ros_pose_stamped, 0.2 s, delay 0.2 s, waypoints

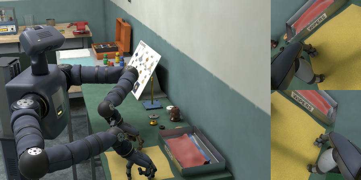R 506 -230 18, -7 1 -100, 94 33 -6, 61, tips 15 9 124, 23 84 125, 6 85 125, -10 40 66, -21 39 59. L 439 -38 18, -4 -5 -100, -94 -32 5, 61, tips 15 -9 124, 24 -84 125, 7 -85 126, -10 -40 66, -21 -39 60. Base. Camera 660 -1355 843, -13 92 -37, 99 13 -2
right_pose: {position: {x: 0.5056, y: -0.2299, z: 0.0179}, orientation: {x: -0.578, y: -0.815, z: 0.016, w: 0.029}}
right_gripper: {position: 0.0607}
right_thumb: {thumb_x: 0.0148, thumb_y: 0.0089, thumb_z: 0.1242}
right_index: {index_x: 0.0234, index_y: 0.0839, index_z: 0.1253}
right_middle: {middle_x: 0.0064, middle_y: 0.0852, middle_z: 0.1253}
right_ring: {ring_x: -0.0097, ring_y: 0.0403, ring_z: 0.0660}
right_little: {little_x: -0.0214, little_y: 0.0390, little_z: 0.0593}
left_pose: {position: {x: 0.4388, y: -0.0377, z: 0.0179}, orientation: {x: 0.814, y: -0.581, z: -0.002, w: 0.032}}
left_gripper: {position: 0.0611}
left_thumb: {thumb_x: 0.0148, thumb_y: -0.0088, thumb_z: 0.1243}
left_index: {index_x: 0.0238, index_y: -0.0842, index_z: 0.1254}
left_middle: {middle_x: 0.0066, middle_y: -0.0854, middle_z: 0.1256}
left_ring: {ring_x: -0.0099, ring_y: -0.0403, ring_z: 0.0659}
left_little: {little_x: -0.0215, little_y: -0.0391, little_z: 0.0596}
base: {forward: 0.0000, left: 0.0000, turn_left: 0.000}

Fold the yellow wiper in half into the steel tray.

right_pose: {position: {x: 0.4930, y: -0.2352, z: 0.0154}, orientation: {x: -0.578, y: -0.815, z: 0.018, w: 0.032}}
right_gripper: {position: 0.0597}
right_thumb: {thumb_x: 0.0149, thumb_y: 0.0090, thumb_z: 0.1242}
right_index: {index_x: 0.0234, index_y: 0.0841, index_z: 0.1253}
right_middle: {middle_x: 0.0064, middle_y: 0.0853, middle_z: 0.1260}
right_ring: {ring_x: -0.0099, ring_y: 0.0409, ring_z: 0.0645}
right_little: {little_x: -0.0211, little_y: 0.0390, little_z: 0.0594}
left_pose: {position: {x: 0.4267, y: -0.0426, z: 0.0151}, orientation: {x: 0.813, y: -0.580, z: -0.005, w: 0.036}}
left_gripper: {position: 0.0618}
left_thumb: {thumb_x: 0.0151, thumb_y: -0.0098, thumb_z: 0.1243}
left_index: {index_x: 0.0237, index_y: -0.0840, index_z: 0.1253}
left_middle: {middle_x: 0.0071, middle_y: -0.0868, middle_z: 0.1267}
left_ring: {ring_x: -0.0099, ring_y: -0.0404, ring_z: 0.0661}
left_little: {little_x: -0.0209, little_y: -0.0390, little_z: 0.0590}
base: {forward: -0.0003, left: 0.0000, turn_left: 0.001}
